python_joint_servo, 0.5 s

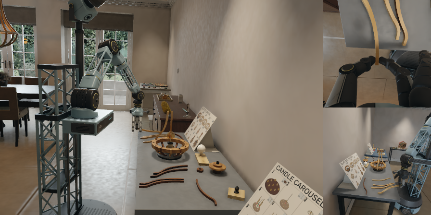R joints -89 46 -25 108 34 34 122, 274 595 72, -1 0 -100, 18 -98 0, 6, tips 0 -16 175, 30 115 165, 0 13 178, -30 118 162. Torso joints 493. Base. Camera 655 -1475 674, -8 98 -20, 99 10 5
arm.servo_j([-1.558, 0.796, -0.436, 1.889, 0.588, 0.589, 2.123])
arm.gripper.move(0.006)
arm.move_thumb(0.000, -0.016, 0.175)
arm.move_index(0.030, 0.115, 0.165)
arm.move_middle(0.000, 0.013, 0.178)
arm.move_ring(-0.030, 0.118, 0.162)
torso.move(0.493)
base.move(0.000, 0.000, 0.000)

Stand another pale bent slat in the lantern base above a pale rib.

arm.servo_j([-1.544, 0.702, -0.550, 1.786, 0.501, 0.798, 2.128])
arm.gripper.move(0.000)
arm.move_thumb(0.000, -0.014, 0.175)
arm.move_index(0.030, 0.113, 0.166)
arm.move_middle(0.000, 0.010, 0.177)
arm.move_ring(-0.030, 0.117, 0.162)
